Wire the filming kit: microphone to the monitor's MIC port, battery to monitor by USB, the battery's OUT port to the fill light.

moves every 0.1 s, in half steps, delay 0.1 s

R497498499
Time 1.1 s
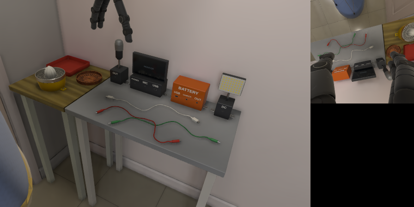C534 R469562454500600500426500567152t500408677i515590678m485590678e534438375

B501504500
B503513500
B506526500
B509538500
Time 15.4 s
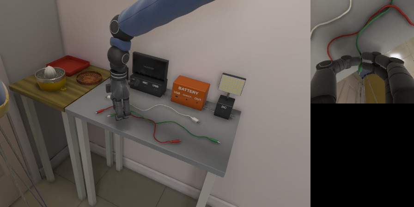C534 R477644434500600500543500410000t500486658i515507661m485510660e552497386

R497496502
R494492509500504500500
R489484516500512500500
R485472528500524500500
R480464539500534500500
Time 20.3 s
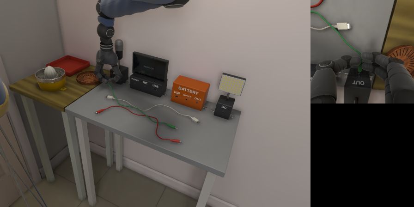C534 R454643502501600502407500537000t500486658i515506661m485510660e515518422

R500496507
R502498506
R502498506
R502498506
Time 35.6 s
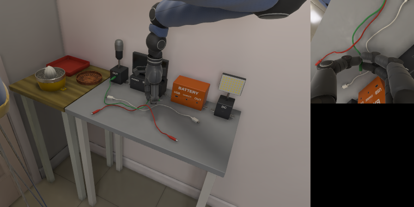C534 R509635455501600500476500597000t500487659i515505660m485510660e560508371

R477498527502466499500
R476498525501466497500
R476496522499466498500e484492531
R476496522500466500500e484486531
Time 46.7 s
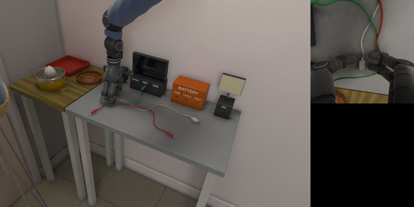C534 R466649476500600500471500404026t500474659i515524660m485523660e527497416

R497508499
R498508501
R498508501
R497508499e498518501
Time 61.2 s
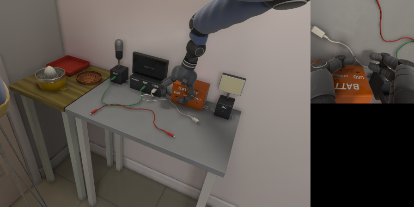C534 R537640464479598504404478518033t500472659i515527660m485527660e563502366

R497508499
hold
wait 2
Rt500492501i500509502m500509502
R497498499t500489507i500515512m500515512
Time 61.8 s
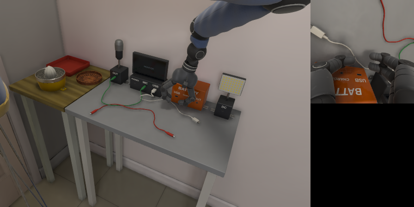C534 R537642464479598504404478518033t500472659i515527660m485527660e563504366

R497500499t500487511
R497502499i500509508m500508508
R497504499
R497504499t500498502
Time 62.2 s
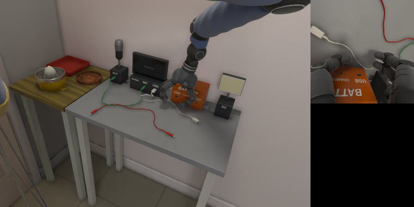C534 R537643464479598504404478518061t500458669i515542672m485542671e563505366

R497504499t500496501
R498502501t500500499
R497502499t500500499
R497504499
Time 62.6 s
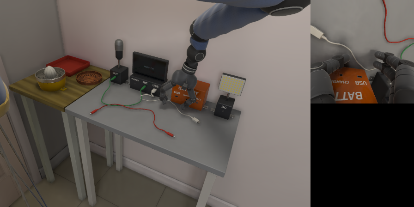C534 R537644464479598504404478518064t500456671i515543672m485542672e563506366

R497504499
R497504499
R494504494
R493504488
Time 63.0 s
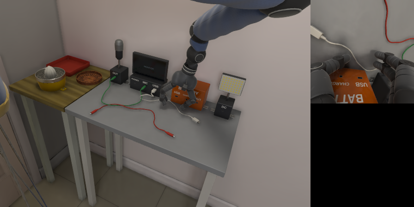C534 R537646464479598504404478518064t500456670i515543672m485542672e562506366

R488500477e507500484
R484498463500502500500e512498474
R482498457e513502468
R481498455t500499501e513502464
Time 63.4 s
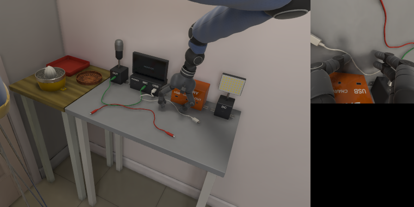C534 R535647458479598504404479519063t500456670i515543672m485542672e565506360

R480498453e513502464
R478498455e511502469
R478498455
R481498455
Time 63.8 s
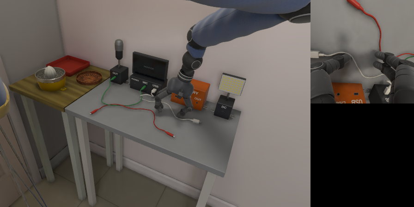C534 R531646448479598504404479519064t500456671i515543672m485542672e568505352

R484496460
R486490471
R490476485
R497466495
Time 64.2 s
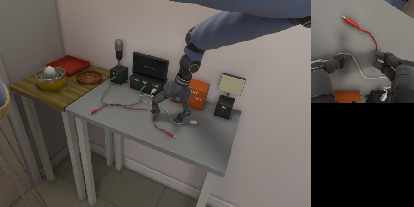C534 R528645440479598504404479519064t500456671i515543672m485542672e570504346

R498466501
R498474504
R498484504
hold
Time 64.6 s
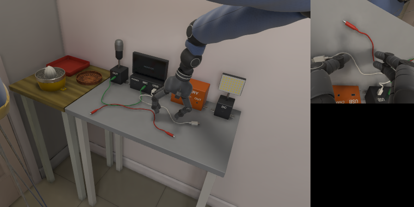C534 R528639440479598504404478519064t500456671i515543672m485542672e570502345

hold
hold
hold
hold
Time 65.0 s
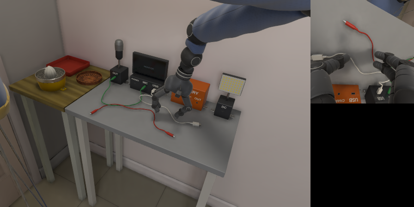C534 R528639440479598504404478519064t500456671i515543672m485542672e570502345

hold
hold
hold
hold
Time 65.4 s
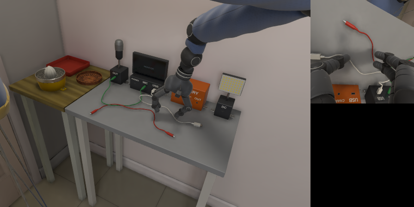C534 R528639440479598504404478519064t500456671i515543672m485542672e570502345

hold
hold
R499498498500504500500t500502498i500497496m500498496
R502498499500510500500t500508493i500489488m500489488
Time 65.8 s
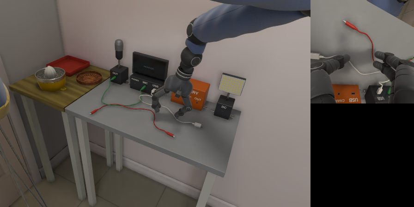C534 R528639440479598504404478519064t500456671i515543672m485542672e570502345

R506498498499516498500t500513488i500488489m500488489e501502494
R511498498500524496500t500510490i500490493m500489493
R511498498500530496500i500498498m500498498
R512498497498534497500t500502498i500496499m500496499
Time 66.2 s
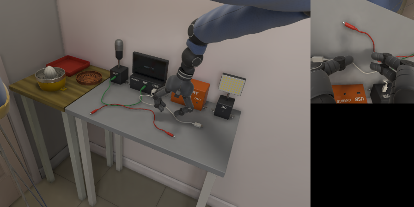C534 R530639440481598507408480533039t500468659i515530661m485529661e571503342

R512498497498534497500t500503500
R513498499497534495500t500495504m500497499
R513498499497534495500t500504498i500493498m500493498e501502494
R513498499497534495500t500503499i500499500m500499500
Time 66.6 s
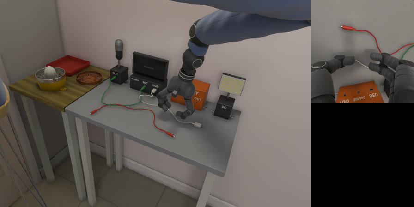C534 R534639440486599509419483557036t500468660i515527660m485527660e571504340

R512496497498534497500t500508496i500496499m500497499
R513498499498534497500t500501500i500502501m500503501
R513498499498534497500
R513498499495534496500
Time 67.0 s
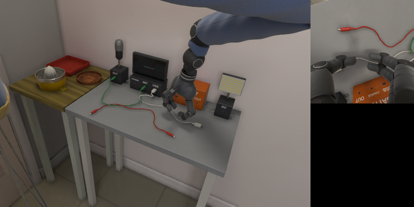C534 R537640439490599510434486574027t500474657i515524659m485524659e572505338

R512498497495532496500
R512498500496532498500i500501500
R513498499496534498500e498506504
R513498499496534498500e499500506
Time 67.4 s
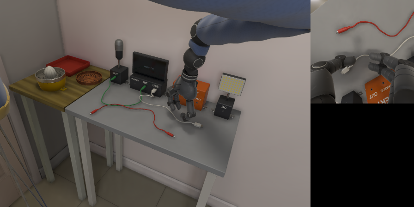C534 R541640439495600509458490590031t500472658i515526660m485526660e571507338

R512498500496534498500e499504506
R513498499496534498500
R514496500496534498500
R513498499494534499500
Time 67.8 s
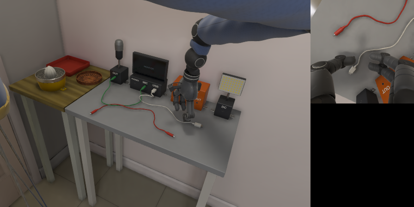C534 R545640439499600507483493598032t500472658i515526660m485526660e571508339

R513498499494534499500
R513498499494532499500
R513498499496532500500
R515500498496534500500e497508507
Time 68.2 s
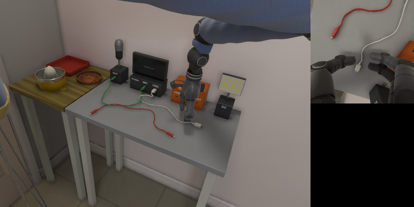C534 R548640439500600503509497600032t500472658i515526660m485526660e571510340

R518506498497530499500e496510509
R519512500497524499500e497510507
R521518499497518499500e496518505
R521520499497512499500e496518505
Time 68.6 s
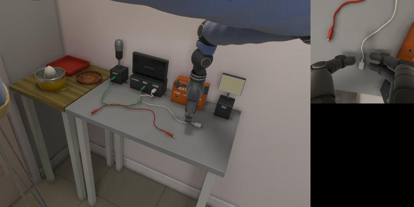C534 R553643438500600501530499595032t500472658i515526660m485526660e570512341

R515518498500506500500e498512504
R508512497500504500500e498510501
R502502499
hold
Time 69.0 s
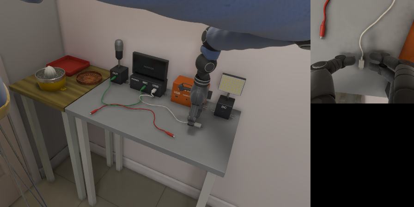C534 R556647438499600500535501594032t500472658i515526660m485526660e570514342

hold
hold
hold
R497500499
R497504499
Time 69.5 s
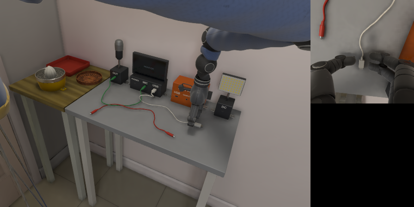C534 R556647438500600500535500594032t500472658i515526660m485526660e570514342

R498506501
R500508500
R499508498
R497508499
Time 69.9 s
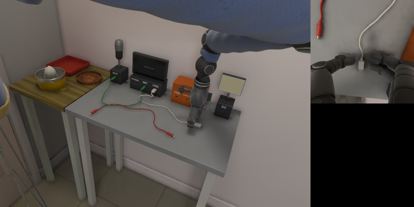C534 R557649438500600500535500594032t500472658i515526660m485526660e569515342

R497506499
R497506499
R496508498
R496508498
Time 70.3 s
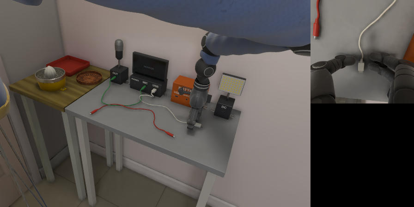C534 R556651438500600500535500594032t500472658i515526660m485526660e569516342

R497506499
R498504501
R497504499
R497496499
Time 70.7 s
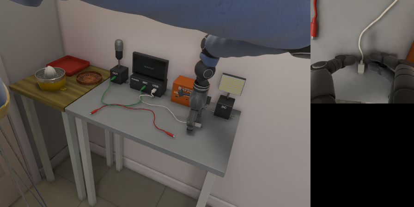C534 R556652438500600500535500594031t500472658i515526659m485526659e569517343

Ri500501501m500501501
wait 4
R499500498
Rm500500501
hold
hold
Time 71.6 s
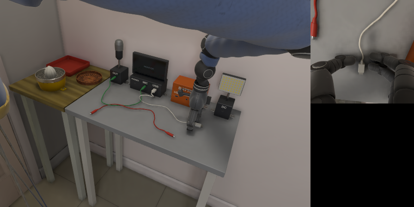C534 R557652438500600500534500594032t500472658i515526660m485526660e569517342

Rt500505500i500495500m500495500
hold
R497500499
Rt500503501i500496501m500496501
Ri500496501m500496501
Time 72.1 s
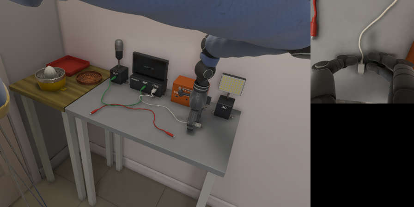C534 R557652438500600500534500594022t500477658i515522660m485522659e569517342

Rt500503500i500496500m500496500
Rt500503500i500495500m500495500
Rt500504500i500495500m500495500
Rt500504500i500495500
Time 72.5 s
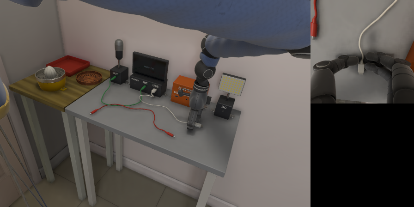C534 R557652438500600500535500594013t500481659i515516660m485516660e569517342

Rt500504500i500495500m500496500
Rt500504500i500495500m500495500
Rt500504500i500495500m500499500
Rt500499500i500495500m500501500
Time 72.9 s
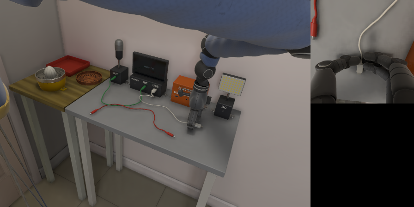C534 R557652438500600500535500594005t500484659i515510660m485513660e569517342

Rt500502498i500499499m500498499
Rt500509495i500494496m500491496
R497500499t500515492i500491494m500487494
Rt500515491i500489494m500486493
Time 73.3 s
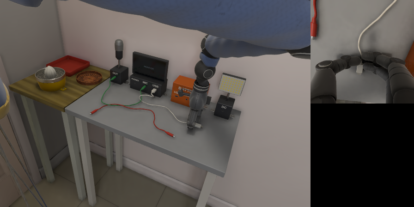C534 R557653438500600500535500594000t500487657i515506658m485512659e569517343

Rt500514491m500486493
R497496499t500514491m500485493
R497492499
R497484499
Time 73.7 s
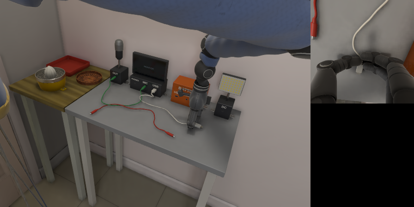C534 R557652438500600500535500594000t500488657i515504657m485513660e569517342

R497472499
R497464499
R497460499
R497468502
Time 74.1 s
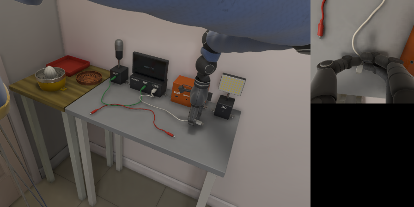C534 R557646438500600500535500594000t500488657i515504657m485513660e570514341

R496482500
R497494499
hold
Rt500514491i500492495m500484492
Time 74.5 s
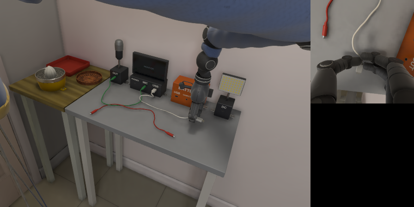C534 R557644438500600500535500594000t500488657i515504657m485513660e570513341

hold
R494494502
R487490506499494498500
R480482513501486497500
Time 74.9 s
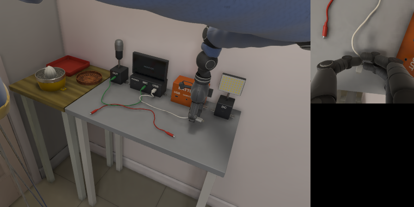C534 R556643438500600500533500594000t500488657i515504657m485512660e570513341

R472474520502478499500e498480523
R471472521500472500500e497478528
R471476521500468500500
R476486518499466498500
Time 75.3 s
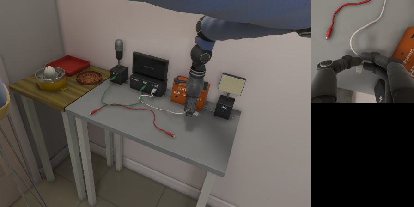C534 R550638443501600500513500599000t500488657i515504657m485512660e570508346

R481492514499466498500
R483496511500466500500
R485498510500464500500
R485496510502464499500
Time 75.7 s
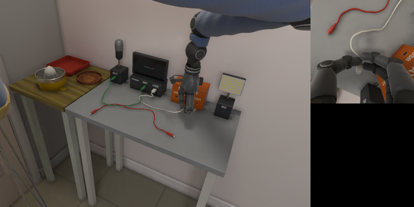C534 R547638445501600500486500599000t500488657i515504657m485512660e569507350

R483496511502466499500
R483498511499466498500e494490520
R483498511499466498500e493488523
R483496511502466499500
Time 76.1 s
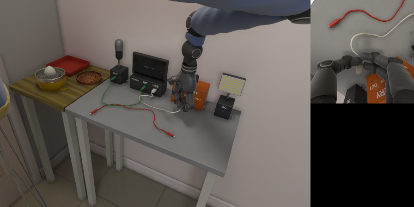C534 R544638448502600501461500592000t500488657i515504657m485512660e567504354

R483496511502466499500
R485496510500466500500
R483496511500466500500
R483498511502466499500
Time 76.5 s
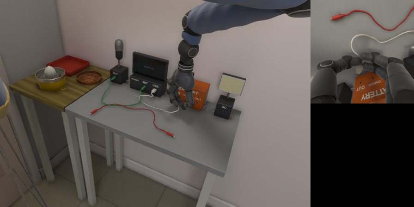C534 R541638450502600501440500580000t500488657i515503657m485512660e567503356

R483498511502466499500
R485498510502466499500e495490518
R484496508500464500500
R483496511500466500500
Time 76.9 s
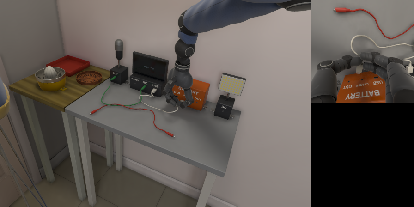C534 R537638453502600503419500559000t500488657i515503657m485512660e566501360

R484498512502466499500
R486504516502468499500
R488510519500472500500
R490516525500478500500
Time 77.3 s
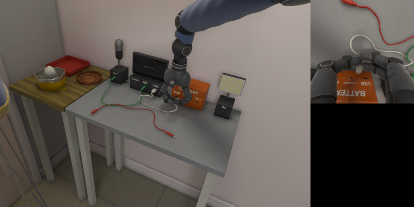C534 R535639456501600504408500540000t500488657i515503657m485512660e565500362

R492520529502482499500
R497520525502486499500
R496514517500492500500
R496506509500496500500
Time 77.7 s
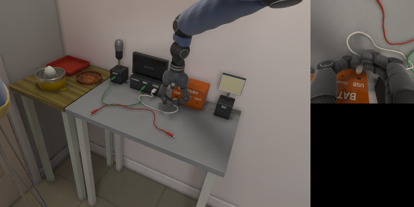C534 R534644462501600504404500528000t500488657i515503657m485512660e562503369

hold
hold
hold
hold
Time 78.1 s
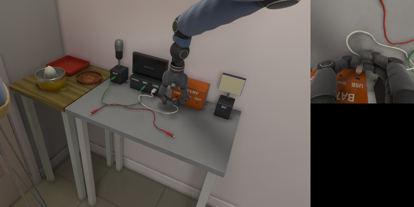C534 R534644462501600504404500527000t500488657i515503657m485512660e561503370

R498498501
R499498506
R498496508
R499496510502498499500e494496513
R501494509e497496507
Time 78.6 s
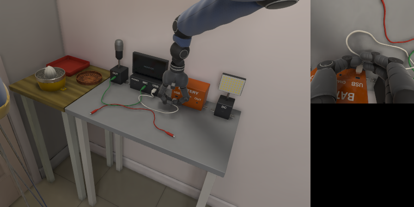C534 R534644463501600504404500527000t500488657i515503657m485512660e561502371

R501494509
R500496507
R501494509
R501496509
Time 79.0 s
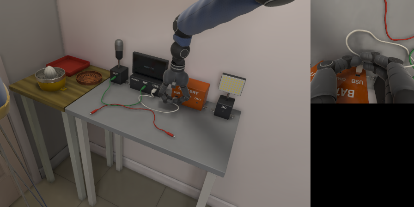C534 R535644465501600505403500526000t500488657i515503657m485512660e560502372

R500498507
R500498507
R503496508
R503496508
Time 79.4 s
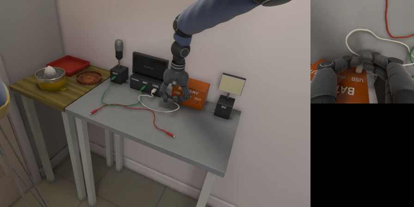C534 R536644467501600505403500526000t500488657i515503657m485512660e560503373

R504496510
R503496512
R503496512
R504498514
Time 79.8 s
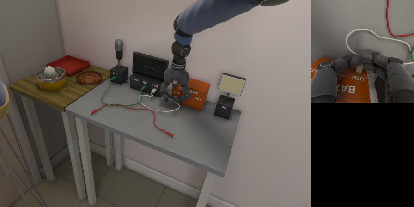C534 R536644468501600505403500526000t500488657i515503657m485513660e559503374

R504498514
R504496514
R497498499
R497498499
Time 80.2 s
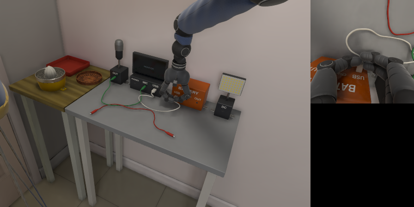C534 R536644468501600505403500526000t500488657i515504657m485513660e559503374

hold
hold
hold
hold
R497496499
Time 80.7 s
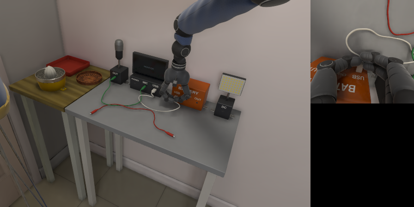C534 R536644468501600505403500526000t500488657i515503657m485513660e559503374

R496496498
hold
hold
hold
